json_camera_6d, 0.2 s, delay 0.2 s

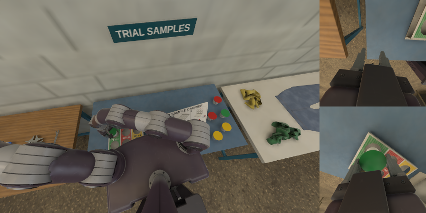R -369 194 819, 0 47 88, 59 -71 39, 74. L -536 360 709, 0 48 88, 100 -4 2, 42. Base. Camera 922, 0 -48 -88
{"right": {"position": [-0.369, 0.194, 0.819], "rotation": [-0.808, -0.520, 0.277, 0.589, -0.710, 0.386], "gripper": 0.074}, "left": {"position": [-0.536, 0.360, 0.709], "rotation": [-0.042, -0.878, 0.477, 0.999, -0.037, 0.018], "gripper": 0.042}, "base": [0.000, 0.000, 0.000]}

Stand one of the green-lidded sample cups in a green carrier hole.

{"right": {"position": [-0.369, 0.212, 0.852], "rotation": [-0.808, -0.521, 0.273, 0.589, -0.709, 0.387], "gripper": 0.068}, "left": {"position": [-0.536, 0.360, 0.709], "rotation": [-0.042, -0.878, 0.477, 0.999, -0.038, 0.018], "gripper": 0.042}, "base": [0.000, 0.000, 0.000]}
